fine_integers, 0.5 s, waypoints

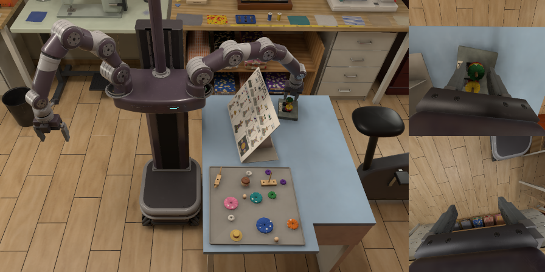R 321 -431 249, 0 0 -100, 0 100 0, 94. L -129 698 75, -20 4 -98, 18 98 0, 48. Base. Camera 1305 183 1374, -66 2 -75, 1 100 1
32149,-43129,24867,-1,-31407,3,9400,-12883,69837,7536,-2665,-29289,-271,4835,0,0,0

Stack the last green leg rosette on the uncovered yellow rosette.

32130,-43122,24879,-1,-31397,-11,9400,-11084,69500,11572,-2804,-29366,-273,4835,25,5,-1
